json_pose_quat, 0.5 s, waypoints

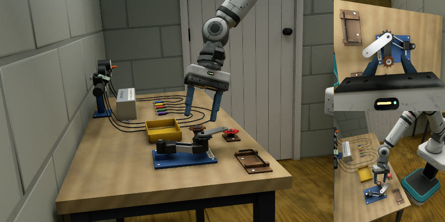R 695 12 105, 37 24 -90, 92 -24 32, 60. Camera 1099 828 352, -35 -91 -25, -93 37 -7
{"arm": {"position": [0.695, 0.012, 0.105], "rotation": [0.026, 0.754, 0.617, 0.224], "gripper": 0.060}}

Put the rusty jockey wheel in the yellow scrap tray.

{"arm": {"position": [0.697, -0.002, 0.097], "rotation": [-0.070, 0.915, 0.340, 0.208]}}
